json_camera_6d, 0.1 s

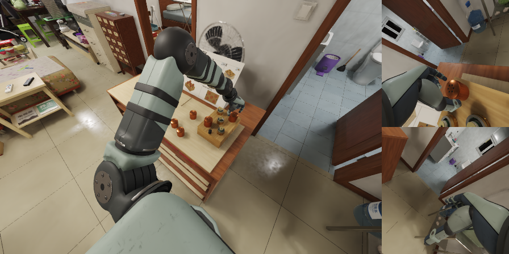R 536 339 152, 1 61 79, 71 -56 43, 81, tips 13 -10 103, 18 89 104, 3 90 105, -11 90 102. L 230 -75 669, 0 62 79, -94 28 -21, 36, tips 13 -6 104, 13 -73 105, 5 -37 62, -8 -34 55. Base. Head 43 52. Camera 617, 0 -62 -79
{"right": {"position": [0.536, 0.339, 0.152], "rotation": [-0.704, -0.556, 0.442, 0.710, -0.560, 0.427], "gripper": 0.081, "thumb": [0.013, -0.010, 0.103], "index": [0.018, 0.089, 0.104], "middle": [0.003, 0.090, 0.105], "ring": [-0.011, 0.090, 0.102]}, "left": {"position": [0.230, -0.075, 0.669], "rotation": [0.348, 0.738, -0.578, -0.937, 0.275, -0.213], "gripper": 0.036, "thumb": [0.013, -0.006, 0.104], "index": [0.013, -0.073, 0.105], "middle": [0.005, -0.037, 0.062], "ring": [-0.008, -0.034, 0.055]}, "base": [0.000, 0.000, 0.000], "head": [0.748, 0.906]}

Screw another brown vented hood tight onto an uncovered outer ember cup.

{"right": {"position": [0.536, 0.339, 0.152], "rotation": [-0.704, -0.557, 0.440, 0.710, -0.560, 0.427], "gripper": 0.081, "thumb": [0.013, -0.010, 0.103], "index": [0.018, 0.089, 0.104], "middle": [0.003, 0.090, 0.105], "ring": [-0.011, 0.090, 0.102]}, "left": {"position": [0.231, -0.075, 0.669], "rotation": [0.730, 0.538, -0.422, -0.684, 0.575, -0.449], "gripper": 0.036, "thumb": [0.013, -0.007, 0.104], "index": [0.013, -0.073, 0.105], "middle": [0.005, -0.037, 0.062], "ring": [-0.008, -0.034, 0.056]}, "base": [0.000, 0.000, 0.000], "head": [0.747, 0.906]}
